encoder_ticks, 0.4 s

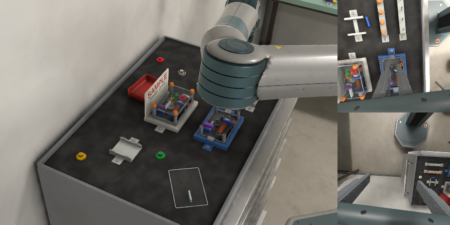R joints -42 137 78 106 -50 101 -116, 470 -223 417, 0 0 -100, 0 100 0, 128. L joints 104 53 -109 129 -88 79 -8, 468 251 81, 0 0 -100, -99 -12 0, 16. Torso joints 790. Base. Camera 121 1153 858, 38 -65 -66, -85 -53 3
1574,3611,2936,3256,1475,3196,724,128,3231,2645,813,3519,1044,2948,1957,16,790,0,0,2048

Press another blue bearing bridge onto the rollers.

1575,3610,2936,3258,1475,3196,726,128,3204,2447,842,3370,1072,2929,2069,16,790,0,0,2048
